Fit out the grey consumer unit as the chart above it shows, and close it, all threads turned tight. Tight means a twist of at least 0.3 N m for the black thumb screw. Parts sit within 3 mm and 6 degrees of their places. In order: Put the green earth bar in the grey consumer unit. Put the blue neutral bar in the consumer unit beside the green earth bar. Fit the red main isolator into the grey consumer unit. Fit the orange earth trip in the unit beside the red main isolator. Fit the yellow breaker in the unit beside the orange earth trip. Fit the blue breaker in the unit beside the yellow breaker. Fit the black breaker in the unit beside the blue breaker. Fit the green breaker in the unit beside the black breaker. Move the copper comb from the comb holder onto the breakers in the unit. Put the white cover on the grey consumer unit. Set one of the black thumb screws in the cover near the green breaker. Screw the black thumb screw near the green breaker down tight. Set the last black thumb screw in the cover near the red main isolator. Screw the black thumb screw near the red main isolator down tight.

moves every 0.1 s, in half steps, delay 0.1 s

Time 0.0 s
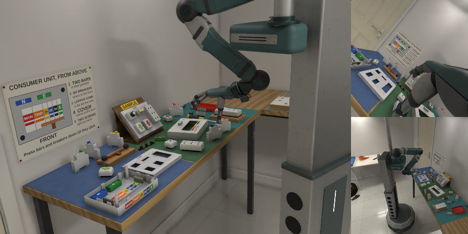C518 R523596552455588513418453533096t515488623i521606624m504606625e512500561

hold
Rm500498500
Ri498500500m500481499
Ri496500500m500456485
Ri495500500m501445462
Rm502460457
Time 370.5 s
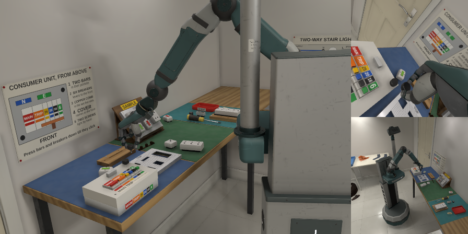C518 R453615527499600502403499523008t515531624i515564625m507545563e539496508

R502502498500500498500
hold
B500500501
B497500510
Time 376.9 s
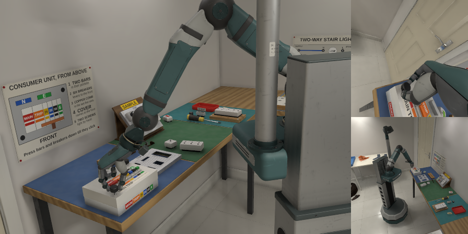C518 R445624470500600502400500493008t515531623i515564625m507545563e528501478

R508500497
R508500499
R510500503
R509500505
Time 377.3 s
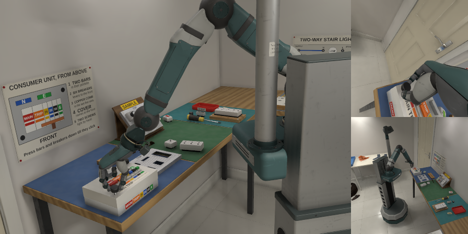C518 R446623470499600502400499493008t514531623i515564625m507545563e528500478

R507502505
R503502504
R498502500
R498504498
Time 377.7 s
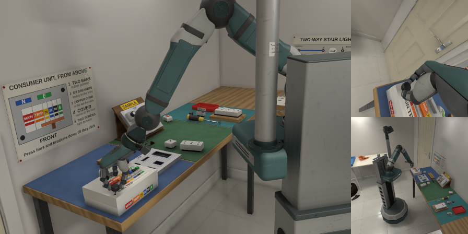C518 R446623471499600502400499493008t514531623i515565625m507545563e528500478

R500506500
Rt503516495i503481494
hold
hold
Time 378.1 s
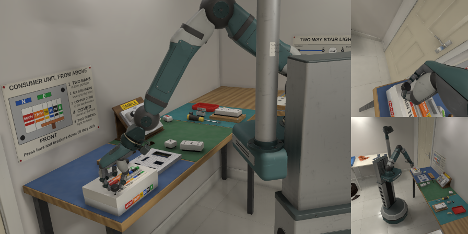C518 R446623471499600502400499493008t514531623i515564625m507545563e528501478

R505504503
R507502507500502498500
R503502508
R497502505
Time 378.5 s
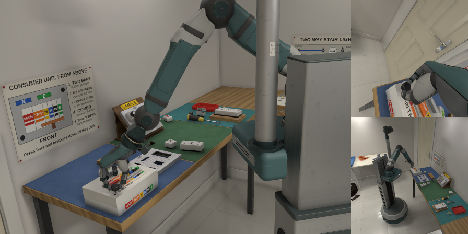C518 R446623471500600502400500493008t515531623i515564625m507545563e528500478

R492502501
R492502497
R495502493
R497502490500498502500
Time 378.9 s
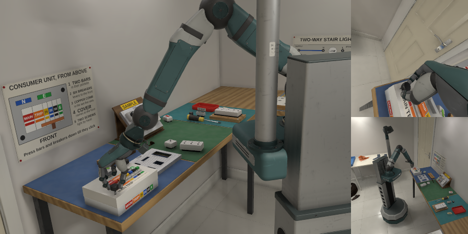C518 R445623471500600502400501494008t515531624i515564625m507545563e527501478

R501500492500498502500
R505498491500498500500
R507498493
R509500495
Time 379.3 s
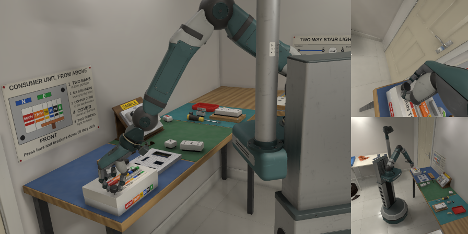C518 R445624470500600502400500492009t515531624i515564625m507545563e528501477

R510500499
R512500502
R511500507
R507502507500502498500
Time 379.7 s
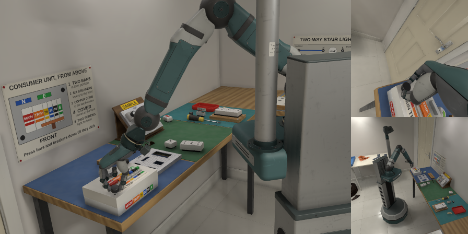C518 R446623470499600502400499492008t514531624i515564625m507545563e528500478

R501504504
R492504501
hold
R498506500
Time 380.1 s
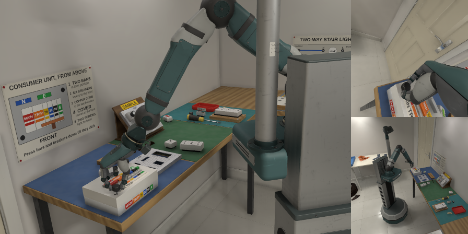C518 R446623470500600502400500493008t515531624i515564625m507545563e528500478

hold
hold
R500502500
R500498500
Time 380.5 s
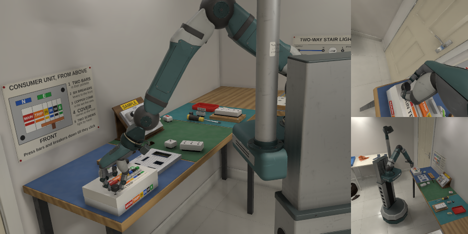C518 R446623470500600502400500493008t515531624i515564625m507545563e528501478

R498496502
R497496505
R496498503
hold
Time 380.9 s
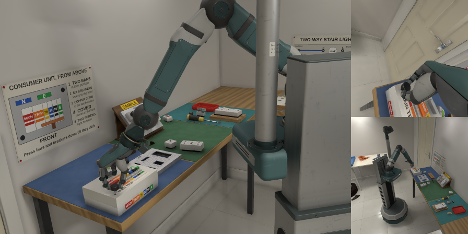C518 R445623471500600502400500493008t515531624i515564625m507545563e528500478

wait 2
R500500502
hold
R498502502
hold
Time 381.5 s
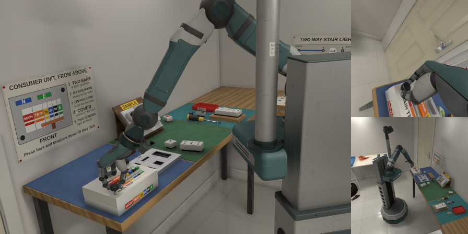C518 R445623471500600502400500493008t515531624i515564625m507545563e528501478

R500504500
R502504500
R500504500
R500504500
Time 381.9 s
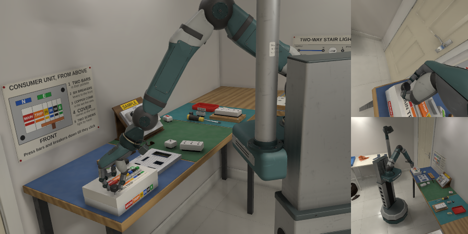C518 R445624471500600502400500493008t515531624i515564625m507545563e527501478

hold
hold
hold
R500502502
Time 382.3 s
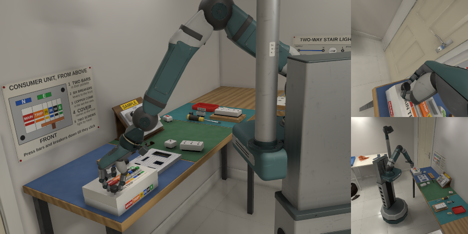C518 R445624471500600502400500493008t515531624i515564625m507545563e527501478

R502506502
R502508500
R500508500
hold
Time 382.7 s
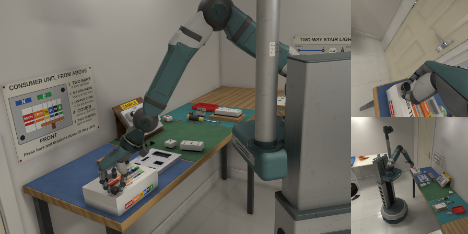C518 R445626471500600502400500493009t515530624i515564625m507545563e527502478

hold
Rt501514496i503487495
Rt500505499i501495499
Rt500499500i500501500
Rt500497500i499503500
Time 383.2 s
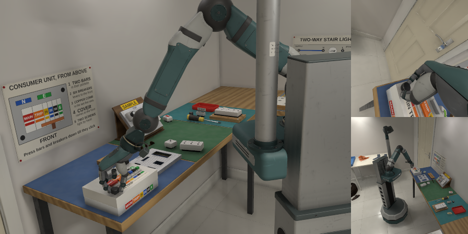C518 R445626471500600502400500493010t516529624i516564625m507545563e526502478

Rt500495500i500505500
Rt500493500i500508500m500499505
Ri500506500m500498507
Rt500497500i500503500m500498507
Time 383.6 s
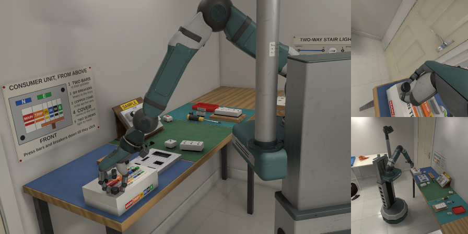C518 R445626471500600502400500493017t515524624i515569625m507544564e526502478

R502500498m500500506
R502500484498500500500m500501504
R502500473496500501500m500501503
R514500482
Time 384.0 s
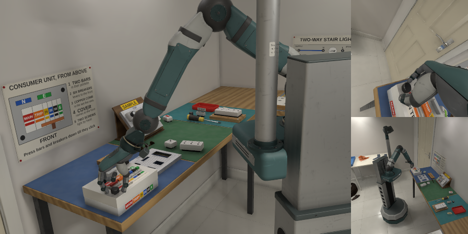C518 R445626469500600501400500493021t515521624i515572625m507543573e526502477

R526500500
R519498518502500500500
R504498526504500499500
R505500534504500499500i499497500
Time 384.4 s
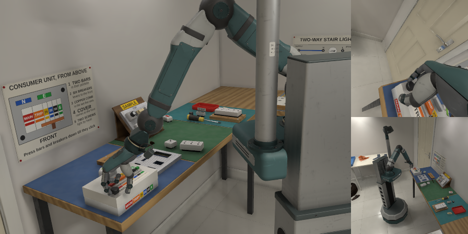C518 R449626469500600501400500493023t515521624i516575625m507544574e528501477

R507500537504500501500i499495500
R490500530504500499500
R464500517502500500500i500495499
R458500502i500499500
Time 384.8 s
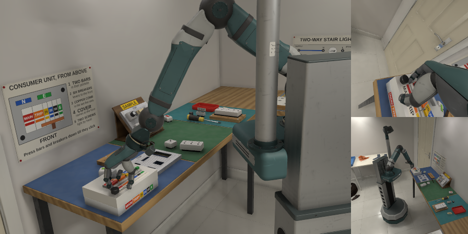C518 R447626476500600504400500493021t515521624i515572625m507544574e526502480

R468500488498500500500i500501500
R487498478496500501500
R498500470496500501500
R497500464496500501500
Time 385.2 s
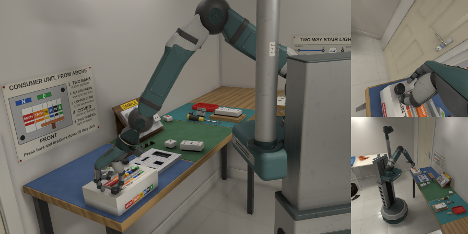C518 R441626474500600503400500493022t514521624i515572625m507544574e525504479

R495500462496500501500
R512500472496500501500t507507500
R532500483t507511500
R540500500t503506500
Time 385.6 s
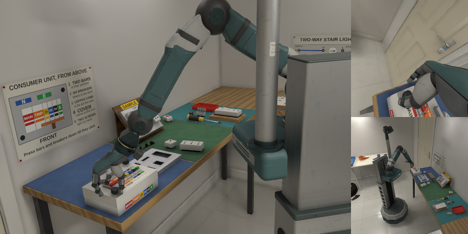C518 R443626466500600500400500493023t515520624i515572625m507544574e526503476

R535498515t500501500
R518500524504500499500t498498500
R502500528504500499500
R505500536504500499500
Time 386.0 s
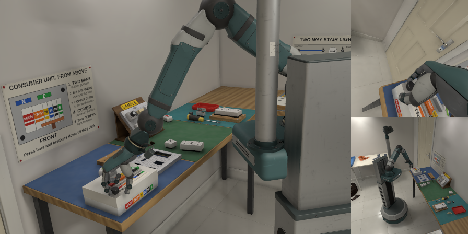C518 R449626469499600501400500493021t516522624i515575626m507544574e528501477

R508500539504500499500i500495500
R488500532504500499500
R464500517i500495499
R458500500i500499500
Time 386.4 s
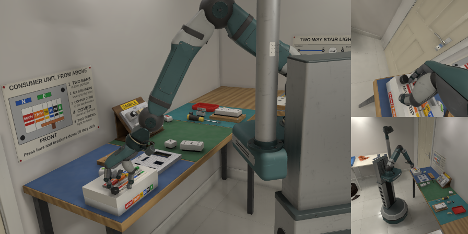C518 R448626476500600504400500493021t515521624i515572626m507544574e527501480

R468500486498500500500i500501500
R486500476496500501500
R500500472496500501500
R497500466496500501500
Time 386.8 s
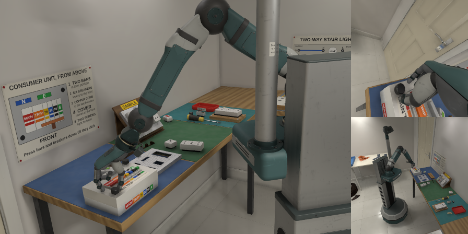C518 R441626473500600503400500493022t513521624i515572625m507544574e525504479

R495498462494500501500t505502500
R512498470t507507500
R532500483t507510500
R541500502
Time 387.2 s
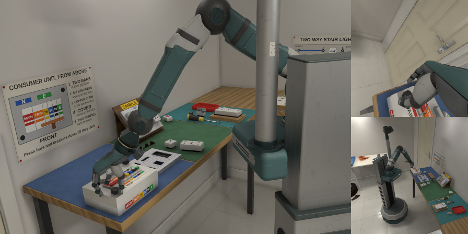C518 R443626466500600500400500493023t515520625i515572625m507544574e526503476

R535498515t500501500
R518500524502500500500t498499500
R502500528504500499500
R503502536504500499500t499499500
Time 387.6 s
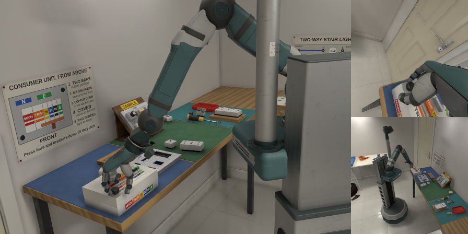C518 R448626469499600501400499493022t516522625i516575626m507544574e528501478

R508502539504500499500i499495499
R490500532504500499500
R464500515i500496500
R458500500i500499500
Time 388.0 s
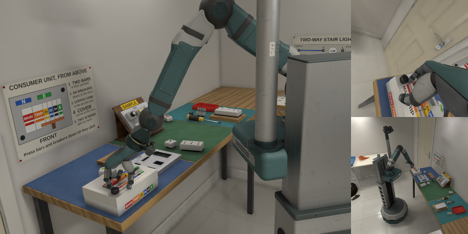C518 R447626476499600504400500493021t515522625i515572625m507544574e526502480

R468500486498500498500i500501500
R487498478496500501500i500501500
R498498472496500501500
R497500466496500501500
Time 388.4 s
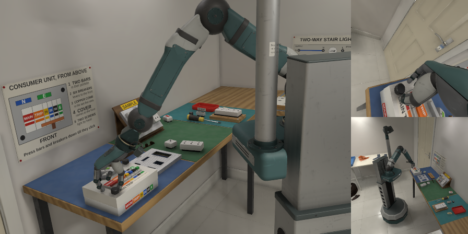C518 R441626473500600503400500493022t512521624i515572625m507544574e525504478

R495500462494500501500t505502500
R512500470t507507500
R532500483t507510499
R541500502
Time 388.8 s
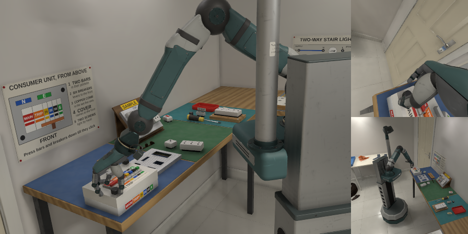C518 R443626466500600500400500493023t515520625i515572625m507544574e526503476

R535498515t500501500
R518500524502500500500t498499500
R502500528504500499500
R505500536504500499500t499499500
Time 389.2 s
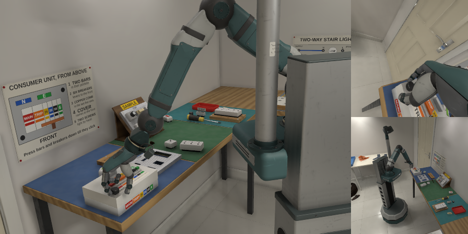C518 R449626469499600501400499493021t516522624i515575626m507544574e528501477

R508500539504500499500i500495499
R488500532504500499500i500494499
R466500517
R471500508i500499500
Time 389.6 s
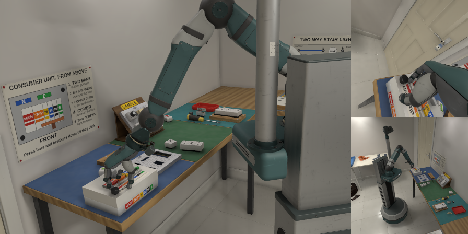C518 R448626476499600504400500493021t515522624i515572625m507544574e527501480

R490500503i500501500
hold
hold
R487500492
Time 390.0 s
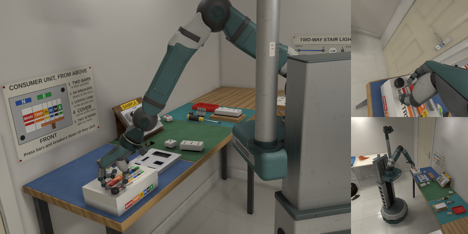C518 R444626477500600505400500493021t515522624i515572625m507544574e526503480

R477500483498500500500
R484500476496500501500
R498500470496500501500
R497498464496500501500
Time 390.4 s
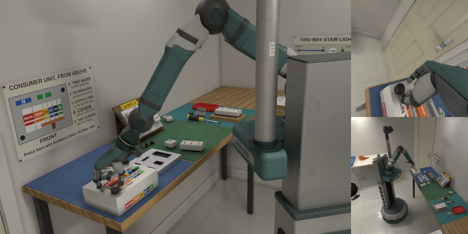C518 R441626474500600503400500493022t514521624i515572625m507544574e525504479

R495498462496500499500t505502500
R512500470496500501500t507507500
R532500483t507510500
R541498502t503506500
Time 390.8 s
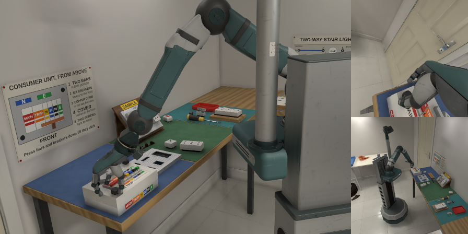C518 R442626467500600500400500493025t514518624i515572625m507544574e525504476

R535498515t500501500
R518502524504500499500t498499500
R502500528504500499500
R505500536504500499500t499499500i499497500
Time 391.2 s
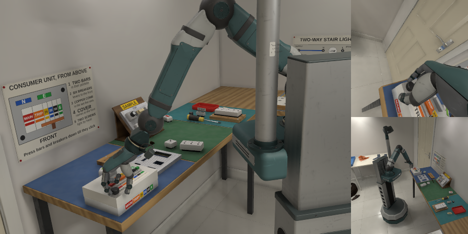C518 R448626469499600501400499493022t516522624i516575625m507544574e528501478

R508500539504500499500
R488500532504502499500i500493500
R464500515502500500500
R458502500i500499500
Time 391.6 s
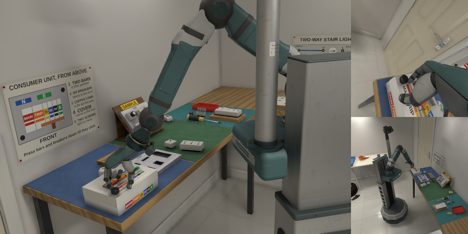C518 R447626476499600504400500493021t515522624i515571625m507544574e526502480

R468500486498500498500i500501500
R487498478
R498498472496500501500
R497500466496500501500
